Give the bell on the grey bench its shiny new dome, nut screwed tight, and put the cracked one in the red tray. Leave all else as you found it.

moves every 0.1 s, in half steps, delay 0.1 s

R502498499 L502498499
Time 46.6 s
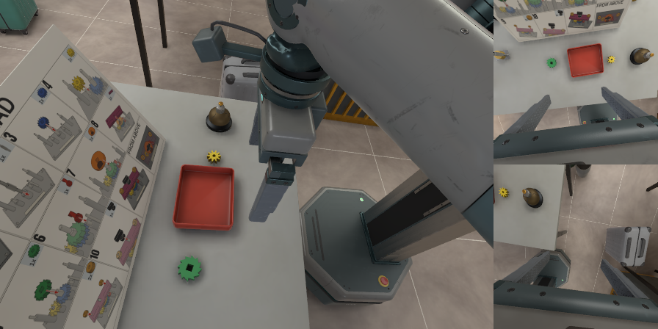C555 R546585430500600500501500600128e596531498 L519583304500600500501500600128e575526241

B501498503
B502492511
B505482523
B508473535
B511465545
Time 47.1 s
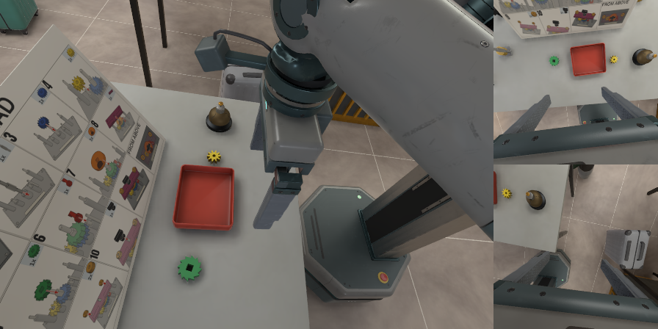C555 R542584428500600500496500600128e591531498 L520583301500600500496500600128e578526242

B513458554
B516452563
B518447571
B520444576
B521441580
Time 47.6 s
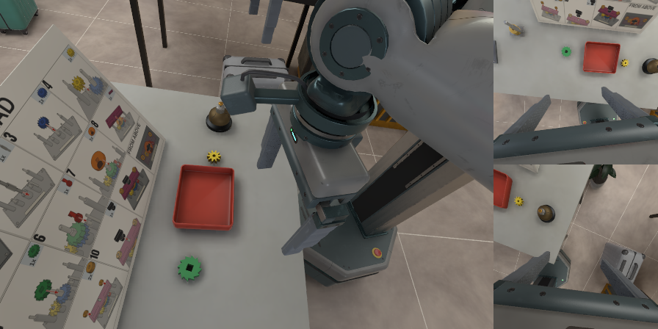C555 R521585421500600500475500597128e556531499 L527583292500600500475500597128e595526245

B522439582
B522438582
R503498501 B521440581
B520442578
B519446573
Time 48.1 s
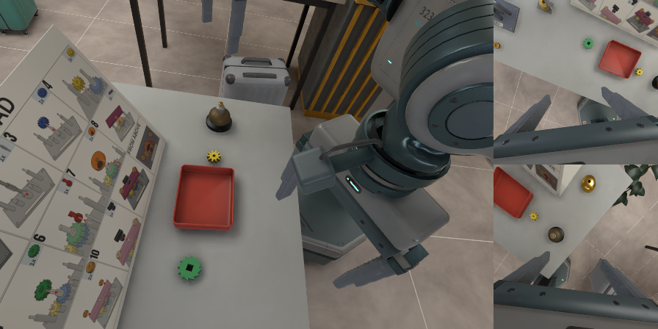C555 R496585403500600500448500585128e507531488 L539583281500600500448500585128e618526256

B517451566
B514457557
B512464548
B509471538
B506480528
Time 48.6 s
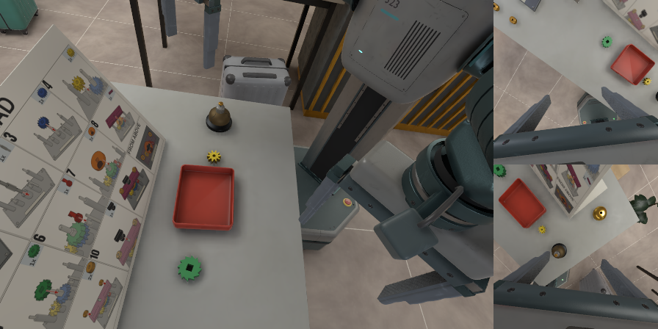C555 R482585385500600500431500572128e473531469 L550583276500600500431500572128e634526269

B503488516
hold
hold
hold
hold
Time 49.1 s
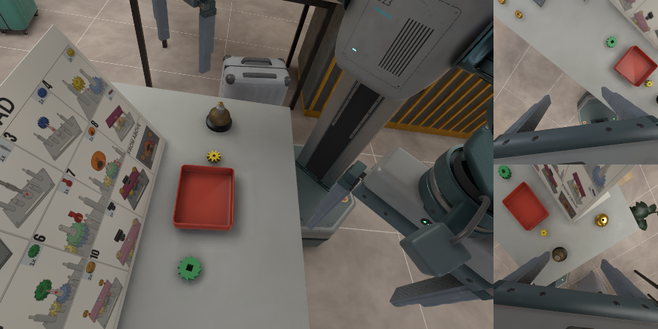C555 R480585381500600500428500570128e465531464 L553583275500600500428500569128e637526272

hold
R501498502500514500500 L498502513499504503500
R503498501500534500500 L494506526498508508500
R503498501500568500500 L486514551497516515500
R503498501500598500500 L478522573495524521478
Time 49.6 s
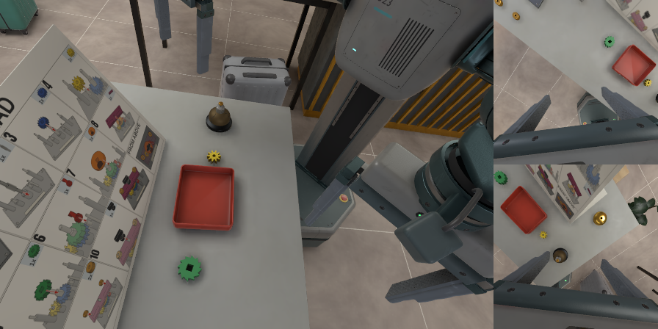C555 R480585381500600500436500577128e466531464 L551584277498600499430499571128e637527272

R503498501500620500500e504484498 L469530598494530526500
R503498501500632500500 L461534617493534529500
R503498501500638500500 L457536627494534531500
R501498502500640500500e504482500 L457538630494536531500e477526499
R501498502500642500500 L457540630494536531500e469526501
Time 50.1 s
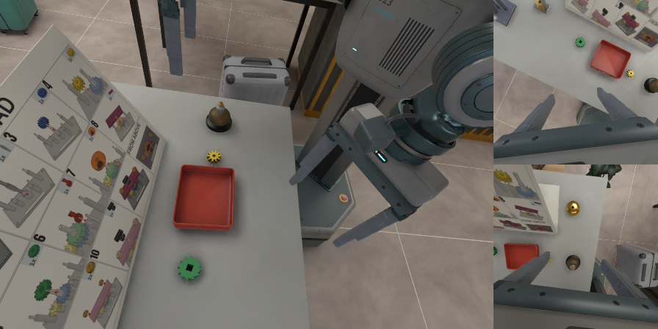C555 R480585381500600500518500598128e466528464 L544591298479598497448492585106e638531271

R501498502501642502500 L457540630494536531500e461528503
R503498501501642502500 L457540632494534531500e451532506
R503498501500640500500 L457538632494534531500
R503498501500640500500 L457540632496536530500
R503498501500640500500e506480499 L457538630496536530500
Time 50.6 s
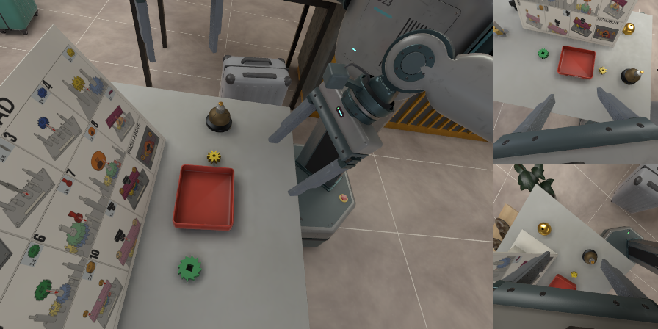C555 R480585381500600500596499527128e468524465 L533600327456590500475489596106e627538272

R503498501501642502500 L457540630494536531500
R502498499499642503500 L458538629494534531500
R503496501498642501500e507478501 L459540631494536531500
R503498501500640500500 L458538629494536531500
R503496501500640500500 L457540627494536531500
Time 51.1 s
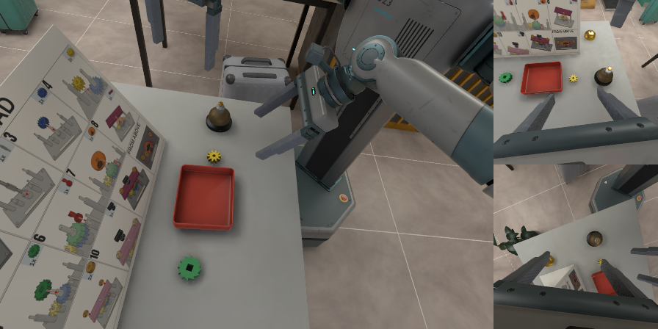C555 R480585381500600500580500440128e469520466 L524608351441580508500491600106e613547276

R503498501500638500500 L457540623494534531500
R503498501501632502500e508478498 L458546607494532531500
R504498500500618500500 L457550589495530528500
R506500499500588500500 L462552561496524522500
R512502498500560500500 L467548536499516514500
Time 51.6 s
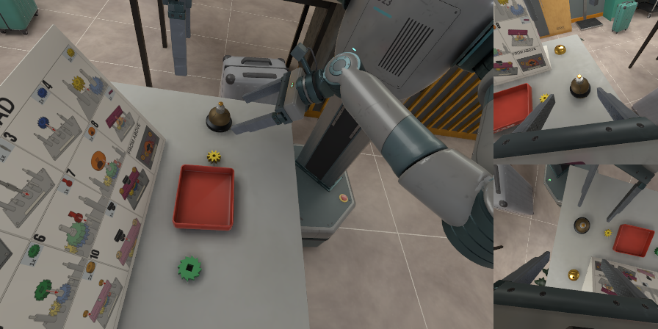C555 R480585382500600500500500400128e470516466 L515618374429568519525498597106e599564284

R526516497500540500500 L478538519499508507500
R544532497500534500460 L484524509
R568554495500538500460
R586572495500542500460e498500462
R594582493500546500460
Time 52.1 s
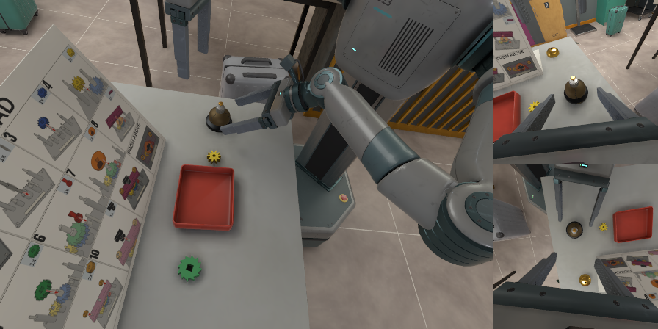C555 R489593381500600500465500406086e470515463 L510624377427564523530500596106e596573286

R589586493500548500460
R571582493500548500500
R551576498500546500500 L503498501
R530558500499536498500
R514538501499526498500
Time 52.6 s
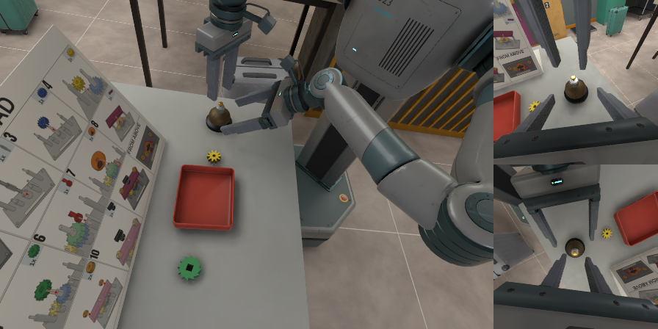C555 R502608380500600500439500421046e470516455 L510624377427565523530500596106e596573286

R507518501
R503506501500506500500
hold
R502498499
hold
hold
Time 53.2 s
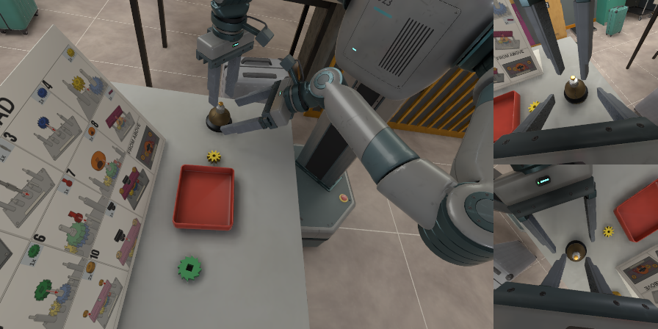C555 R503612380500600500432500426046e469519453 L510624377427565523530500596106e596573286

hold
hold
R506496499 L504496500
L506496499
hold
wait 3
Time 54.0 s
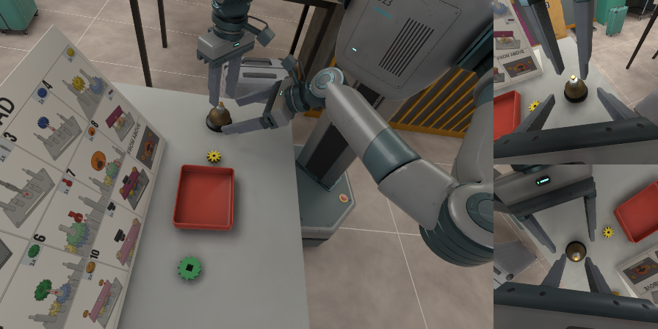C555 R503612379500600500432500426046e469518453 L511624377427565523530500596106e597573286

R503500501 L499500503
R503506501 L495504503
R503514501 L489510506
R503524501500502500500 L481518508
R503532501e497512486 L473524510
R503538501 L469528510
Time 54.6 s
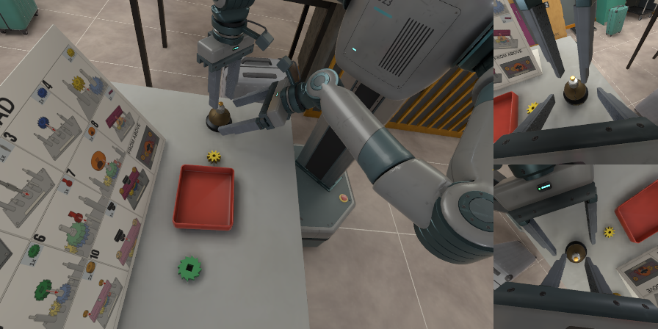C555 R503616380500600500432500427046e469520452 L507627378427565523530500596106e595575288

R502534499 L469526510
R502528499 L473522510e483512516
R502518499 L480516509e488508511
R503510501 L488510507e491508509
L495506503e496504505
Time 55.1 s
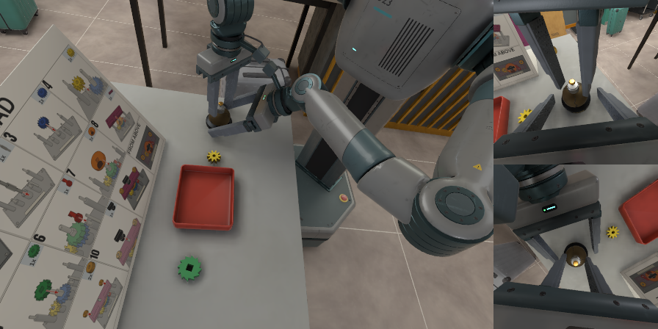C555 R503621379500600500432500427046e468522450 L502631380427565523530500596106e592578291

Le500502500
hold
R503498501501500502460 L502498499501500502460
R503498501501500502460 L502498499501500502460
R503498501500500500465 L503498501500500500460
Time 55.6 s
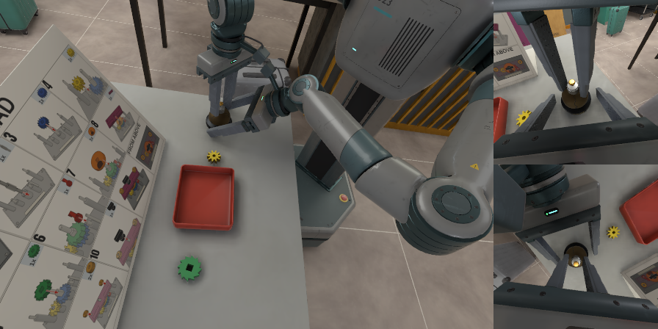C555 R503622379500600500432500427023e468523450 L501632380427564523530500596086e591578291

R503498501500500500500 L503498501498500501460
L503498501498500501490
L503498501498500501490
L503498501500500500490
hold
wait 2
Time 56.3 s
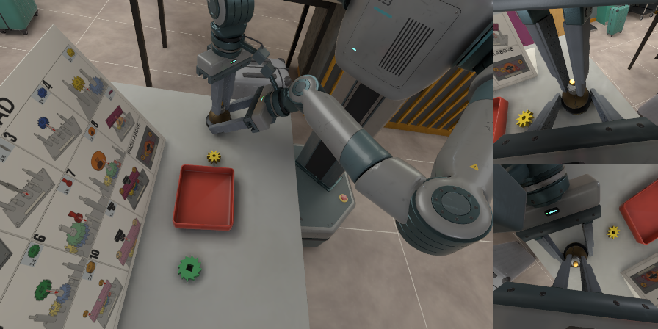C555 R503622380500600500432500427022e468523450 L501632380427564523529500596073e591578291

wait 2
R504498500500454500500
R504498500500408500500
R504498500500370500500e496514500
R503498501500358500500
R503498501500354500500e496510502
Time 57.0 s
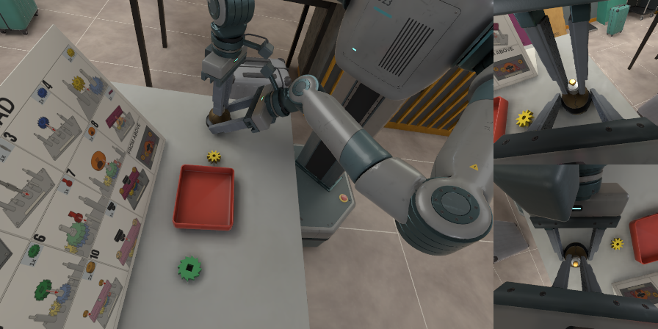C555 R503622380500600500475500403022e467524450 L501632380427564523529499596073e591578291

R504498500500354500500
R504498500500354500500e496510502
R504498498499354498500
R504498498499354498500e496512502
R504498498499354498500
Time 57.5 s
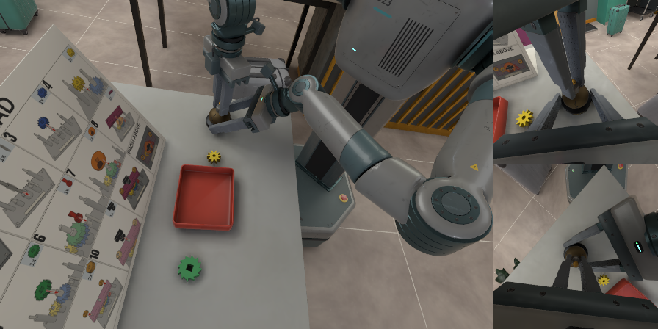C555 R503622380499600500571501429022e467527451 L501632380427564523529499596073e591578291

R504498500500354500500
R504498498500354500500e497512499
R504498498499354498500
R504498500501354497500e499506498
R504498500502354499500
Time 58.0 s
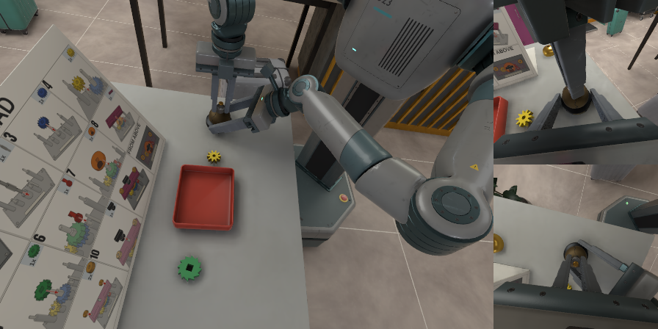C555 R503622380499600500599501515022e466528451 L501632380427565523529499596073e591578291

R504496500500354500500
R504498500500354500500e497512499
R504498500501352497500
R504498500502352499500
R504498500502354499500e498510496
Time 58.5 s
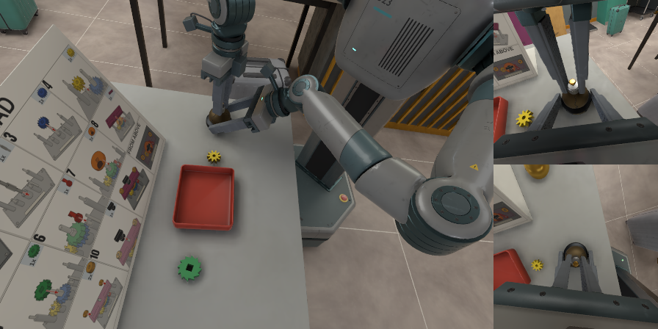C555 R503621380499600500526500597022e466531452 L501632380427564523529499596073e591578291

R504498500502354499500
R504498500502354499500
R504498500502354499500e497508499
R504498500502354499500
R504498500500354500500e499506498
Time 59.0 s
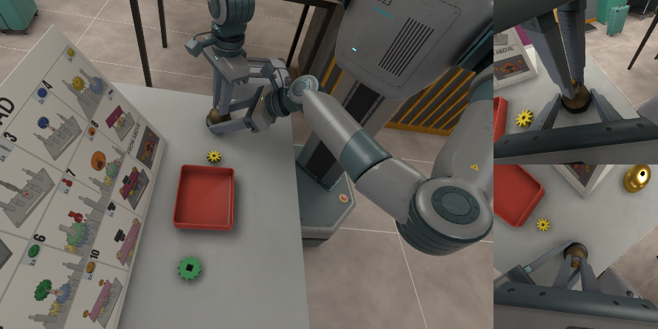C555 R503621379500600500437500578022e465532452 L501632380427564523529499596073e591578291

R504498500500354500500
R504498500500354500500
R504498500502362499500e498508496
R504498500502400499500
R504498500500444500500
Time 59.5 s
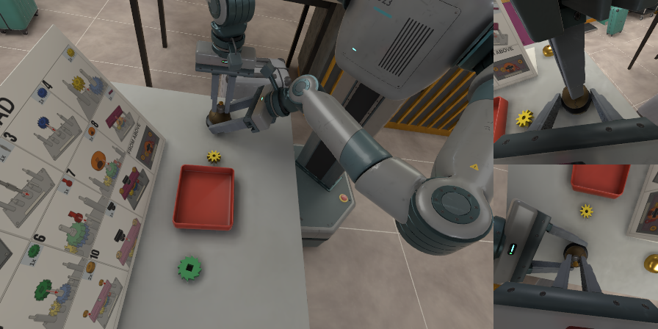C555 R503621379500600500401500486022e465534452 L501632380427565523529499596073e591578291

hold
hold
hold
hold
R504498500500546500511
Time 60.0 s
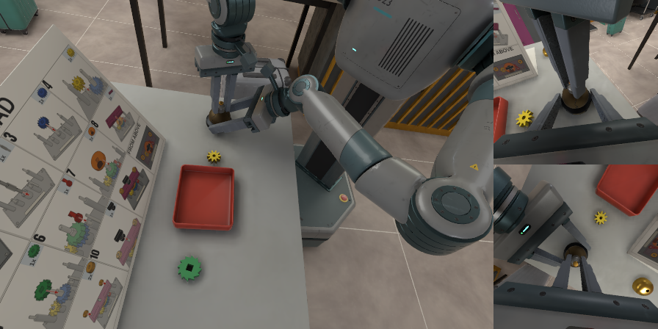C555 R503621379499600500407499462022e465534452 L501632380427564523529500596073e591578291

R504498500500592500500e499498498
R503498501500630500500
R503496501500642500500e503488496
R503498501500644500500
R502498499500646500500
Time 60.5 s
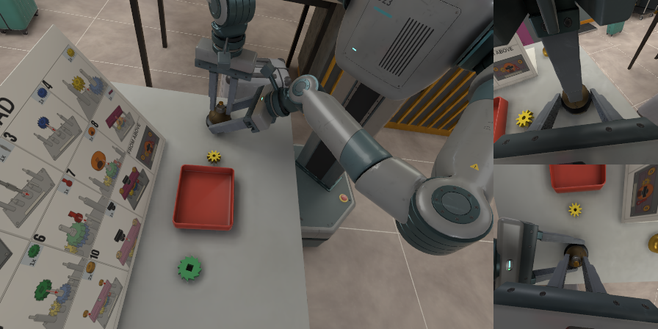C555 R503621379500600500405500531033e465533452 L501632380427564523529500596073e591578291

R503498501500646500500e501494497
R501498502500646500500
R503498501500646500500e503490496
R503498501500646500500
R502498499500646500500e503490496
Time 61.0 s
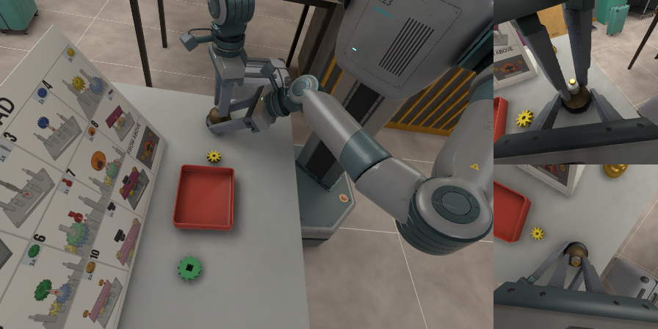C555 R503621380500600500479500598033e465531452 L501632380427564523529500596073e591578291

R503498501500646500500
R503498501500646500500
R503498501501648502500e502492495
R503498501501648502500
R503498501501646502500e503486494
